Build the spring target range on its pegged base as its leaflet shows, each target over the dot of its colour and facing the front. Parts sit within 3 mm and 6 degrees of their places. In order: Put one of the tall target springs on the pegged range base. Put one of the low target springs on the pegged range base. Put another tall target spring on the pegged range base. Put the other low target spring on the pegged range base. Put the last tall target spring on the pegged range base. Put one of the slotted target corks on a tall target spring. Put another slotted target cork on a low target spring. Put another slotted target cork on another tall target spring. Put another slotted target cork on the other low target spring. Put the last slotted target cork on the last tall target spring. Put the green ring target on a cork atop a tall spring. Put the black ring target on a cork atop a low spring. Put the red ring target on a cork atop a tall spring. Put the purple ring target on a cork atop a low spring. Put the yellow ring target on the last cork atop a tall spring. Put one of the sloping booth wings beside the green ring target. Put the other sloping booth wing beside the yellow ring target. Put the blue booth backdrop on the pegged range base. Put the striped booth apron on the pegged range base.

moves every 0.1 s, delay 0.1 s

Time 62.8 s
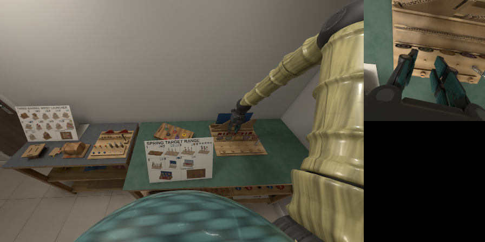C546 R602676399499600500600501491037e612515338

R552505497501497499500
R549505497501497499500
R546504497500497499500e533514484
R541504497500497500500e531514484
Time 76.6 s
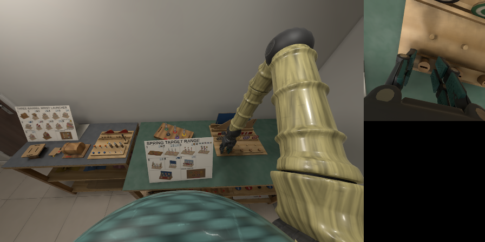C546 R582706373500600500600500503042e584529356

R500500500500500500460
R500500500500500500461
hold
R499500500
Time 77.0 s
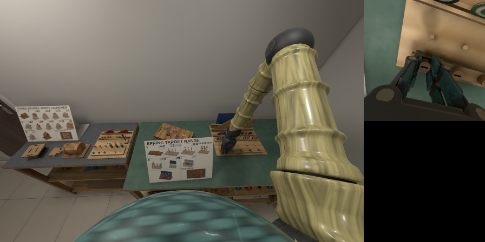C546 R582706373500600500600500503020e584529356

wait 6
R500501500
hold
hold
R500491500
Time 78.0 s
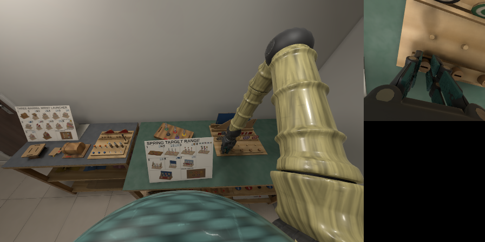C546 R582706373500600500600500503019e584529356

R500479501
R498465504500501500500
R496455507500503500500
R492449510499504500500
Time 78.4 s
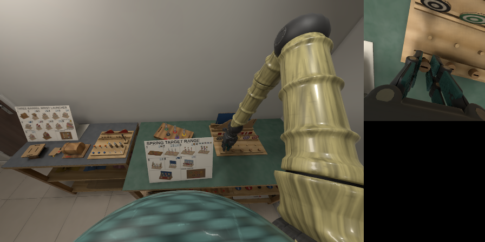C546 R581692375500600501600500501019e586517349

R489448513499504500500
R483450516499504500500
R476454517499504500500e498469479
R468461520500504500500e490477485
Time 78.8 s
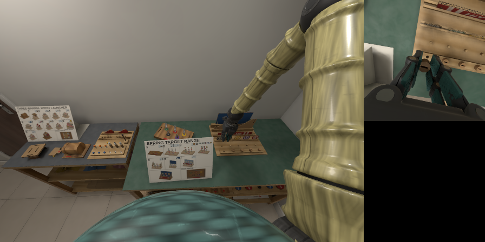C546 R574670381500600500600500495019e586501339

R461470522500504500500e480484493
R455480523500504500500e472493501
R451490523500504501500e468500507
R449499522500504501500e465506512
